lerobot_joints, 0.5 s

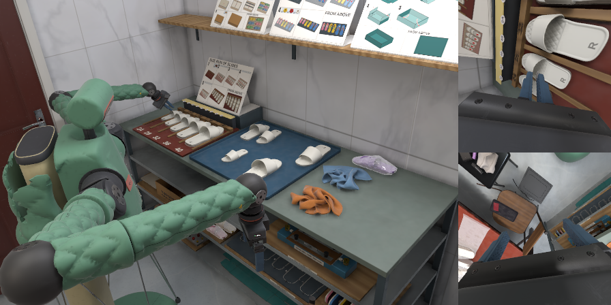R joints 21 114 -16 125 113 -83 26, 490 -552 276, 0 0 -100, 0 100 0, 110. L joints 82 122 -90 103 -97 44 -75, 394 978 126, 55 30 -78, -68 -38 -63, 10. Torso joints 591. Base. Camera 297 -1325 1043, 17 86 -49, 97 -23 -8
{"right_j1.pos": 21.3, "right_j2.pos": 114.1, "right_j3.pos": -15.7, "right_j4.pos": 125.1, "right_j5.pos": 112.6, "right_j6.pos": -83.0, "right_j7.pos": 26.0, "right_grip.pos": 100, "left_j1.pos": 81.8, "left_j2.pos": 121.6, "left_j3.pos": -90.2, "left_j4.pos": 103.3, "left_j5.pos": -96.9, "left_j6.pos": 43.8, "left_j7.pos": -74.7, "left_grip.pos": 9, "t1.pos": 590.8, "forward.pos": 0.0, "left.pos": 0.0, "turn_left.pos": 0.0}

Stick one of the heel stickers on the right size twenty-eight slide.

{"right_j1.pos": 21.4, "right_j2.pos": 114.2, "right_j3.pos": -15.7, "right_j4.pos": 125.0, "right_j5.pos": 112.7, "right_j6.pos": -83.1, "right_j7.pos": 25.9, "right_grip.pos": 100, "left_j1.pos": 81.6, "left_j2.pos": 118.7, "left_j3.pos": -96.8, "left_j4.pos": 98.7, "left_j5.pos": -96.8, "left_j6.pos": 37.8, "left_j7.pos": -76.1, "left_grip.pos": 9, "t1.pos": 589.0, "forward.pos": -0.1, "left.pos": 0.0, "turn_left.pos": 0.0}
